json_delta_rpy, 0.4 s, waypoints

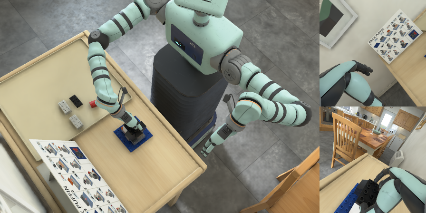R 460 75 947, -33 3 -94, 6 100 1, 37, tips 15 6 94, 14 72 95, 5 38 53. L 397 395 1219, 0 0 -100, -100 0 0, 81, tips 13 10 103, 18 -89 104, 3 -90 105. Base. Camera 876 514 2324, -36 -28 -89, -72 69 7

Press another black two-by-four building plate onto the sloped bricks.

{"right": {"position": {"x": -0.5, "y": -0.5, "z": -8.0}, "rotation": {"roll": -0.5, "pitch": 0.2, "yaw": 0.0}, "grip": 0.27, "thumb": {"thumb_x": -0.4, "thumb_y": 14.8, "thumb_z": -0.9}, "index": {"index_x": 0.5, "index_y": -15.2, "index_z": -1.8}, "middle": {"middle_x": 0.0, "middle_y": 0.0, "middle_z": -0.1}}, "left": {"position": {"x": 1.8, "y": 0.5, "z": -0.6}, "rotation": {"roll": 0.0, "pitch": 0.1, "yaw": 0.0}}, "base": {"forward": 0.0, "left": 0.1, "turn_left": 0.0}}
